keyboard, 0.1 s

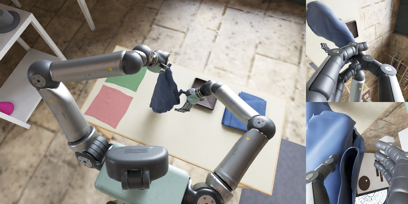R 112 1127 450, -71 70 -10, 14 0 -99, 70, tips 0 -45 145, 23 42 146, 0 42 146, -23 42 146. L 25 783 504, 36 85 39, 53 -53 66, 0, tips 0 5 141, 23 12 141, 0 -8 150, -23 12 141. Base. Camera 1443, -3 93 38, 100 3 0

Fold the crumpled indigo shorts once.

-
